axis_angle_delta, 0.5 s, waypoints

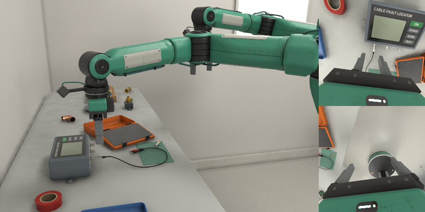R 571 102 236, 0 0 -100, 0 -100 0, 110. L 570 635 110, 0 1 -100, 79 -61 0, 40. Camera -86 1134 441, 62 -73 -28, -76 -65 0

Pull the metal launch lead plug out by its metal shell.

right position: 0.0 0.0 0.0
left position: 0.3 -0.2 -0.6; rotation: 0.05 -0.76 0.65 0.4
